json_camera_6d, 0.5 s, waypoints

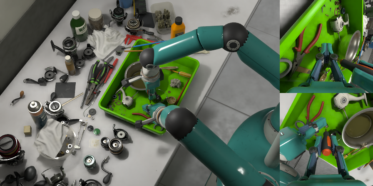R 41 -1 1777, 3 50 87, -33 -81 48, 21. L 26 59 1836, -42 -18 89, -24 -92 -30, 0. Camera 1658, -3 -50 -87
{"right": {"position": [0.041, -0.001, 1.777], "rotation": [-0.943, 0.303, -0.137, -0.331, -0.813, 0.479], "gripper": 0.021}, "left": {"position": [0.026, 0.059, 1.836], "rotation": [-0.877, 0.334, -0.344, -0.235, -0.925, -0.299], "gripper": 0.000}}

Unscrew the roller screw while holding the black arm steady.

{"right": {"position": [0.042, 0.004, 1.788], "rotation": [-0.943, 0.307, -0.130, -0.331, -0.815, 0.476], "gripper": 0.000}, "left": {"position": [0.025, 0.064, 1.848], "rotation": [-0.877, 0.335, -0.344, -0.236, -0.925, -0.299], "gripper": 0.000}}
